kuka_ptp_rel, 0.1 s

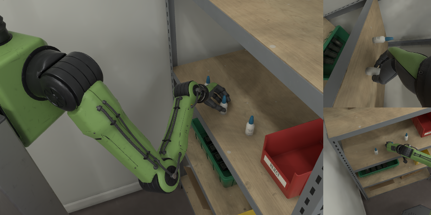R joints 1 28 111 -63 -23, 519 -375 1068, 24 -65 -72, 94 34 1, 23, tips 14 28 124, 21 66 125, 4 65 125, -13 61 122. Torso joints 905. Camera -252 -585 1792, 63 39 -67, 46 -88 -9

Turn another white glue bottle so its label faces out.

PTP_REL {A1 2.41, A2 -0.48, A3 -1.21, A4 -4.54, A5 5.67}
GRIP(19.2)
